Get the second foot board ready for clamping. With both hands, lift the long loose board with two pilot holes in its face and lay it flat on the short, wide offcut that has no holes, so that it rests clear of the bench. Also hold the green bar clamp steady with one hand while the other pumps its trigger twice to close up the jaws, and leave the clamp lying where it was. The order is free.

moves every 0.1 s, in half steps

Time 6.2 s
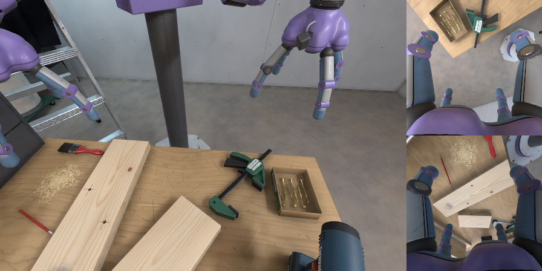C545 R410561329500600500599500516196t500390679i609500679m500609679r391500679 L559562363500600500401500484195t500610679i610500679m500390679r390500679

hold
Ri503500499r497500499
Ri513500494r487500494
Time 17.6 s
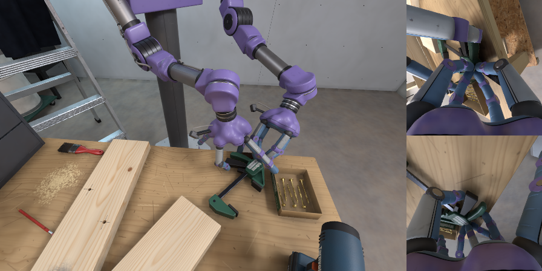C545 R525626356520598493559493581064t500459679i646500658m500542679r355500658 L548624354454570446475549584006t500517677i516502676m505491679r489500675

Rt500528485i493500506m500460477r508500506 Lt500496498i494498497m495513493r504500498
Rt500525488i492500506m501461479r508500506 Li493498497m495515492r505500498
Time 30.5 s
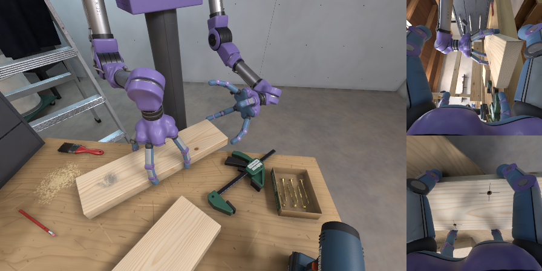C545 R462626357500600496597499477175t500398680i593480680m488592682r402517680 L515607395417494445457571556195t500622670i620500671m500380671r381500671

L471504480
L477502483500500500500t500500501i501500500m500499500r498500500
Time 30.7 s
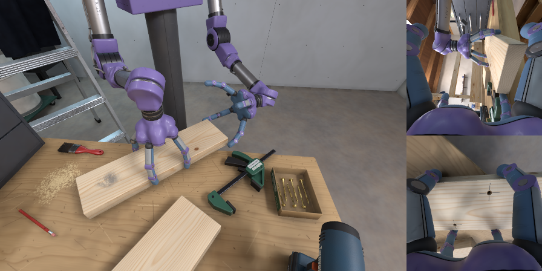C545 R462626357500600496597499477175t500398680i593480680m488593682r402517680 L512608392417493444457571556195t500625668i625500669m500375669r375500669

L486502490t500496504i496500503m500504503r503500503
L494504497t500498501i498500501m500502501r502500501
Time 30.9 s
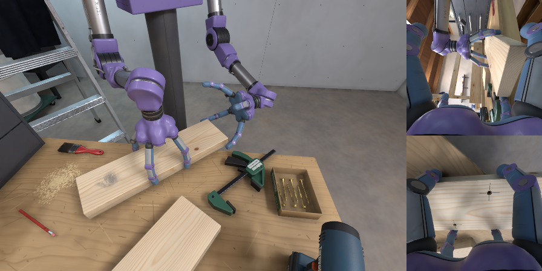C545 R462626357500600496597499477175t500398680i593480680m488593682r402517680 L510608391417493445457570556195t500624670i624500670m500376670r375500670

Ri466524504r541478504 L498506500t500494503i493500504m500508504r508500504
L500508500t500494504i495500504m500506504r507500505
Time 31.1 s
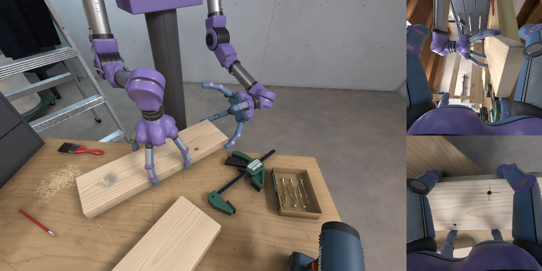C545 R462626357500600496597499477175t500398680i593480680m488593682r402517680 L510608391417493445457570556195t500622671i622500671m500378671r378500671

L502508500t500491507i490500507m500510507r510500507
L500508500t500494504i494500504m500505504r499500500
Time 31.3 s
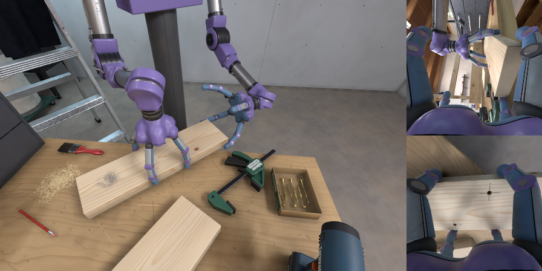C545 R462626357500600496597499477175t500398680i593480680m488592682r402517680 L510609391417493444457571556195t500617675i618500674m500383675r382500674

Lt500500499i496500501m500503501r505500501
Ri466525504m515464502r541477504 L498502500t500497499i489500502m500510502r513501503
